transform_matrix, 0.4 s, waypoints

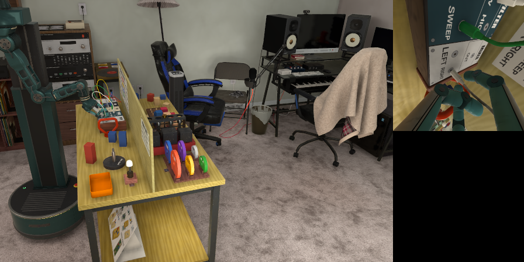R 119 494 915, 15 74 -65, 9 65 76, 29, tips 0 29 106, 17 10 152, -17 10 153. Base. Camera 2096 829 1792, -89 12 -45, 12 99 3
matrix: -0.984 0.089 0.155 0.119 0.175 0.649 0.740 0.494 -0.034 0.755 -0.654 0.915; gripper: 0.029; thumb: 0.000 0.029 0.106; index: 0.017 0.010 0.152; middle: -0.017 0.010 0.153
base: 0.000 0.000 0.000

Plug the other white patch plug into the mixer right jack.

matrix: -0.985 0.088 0.150 0.120 0.171 0.639 0.750 0.495 -0.030 0.764 -0.645 0.917; gripper: 0.025; thumb: 0.000 0.030 0.106; index: 0.012 0.007 0.150; middle: -0.010 0.006 0.150
base: 0.000 0.000 -0.001
